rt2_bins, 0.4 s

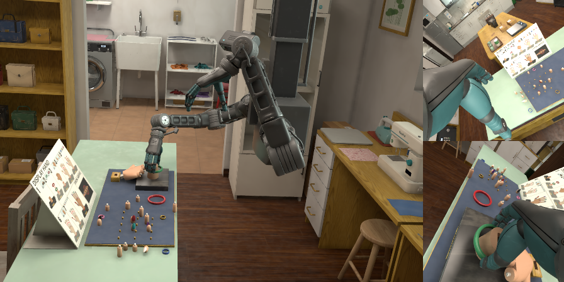R 515 -158 88, 1 2 -100, 25 97 2, 71, tips 14 5 124, 21 91 125, 4 92 125, -12 87 122. L 338 408 562, 0 0 -100, -100 0 0, 96, tips 15 12 123, 21 -106 124, 4 -106 125, -13 -107 122. Base. Camera 455 1817 980, -9 -93 -35, -99 7 7

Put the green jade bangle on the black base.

0 128 128 124 127 124 128 105 129 128 128 128 128 128 128 128 128 128 128 128 128 128 128 128 128 128 0 128 128 128 128 128 128 128 128 128 128 128 128 128 128 128
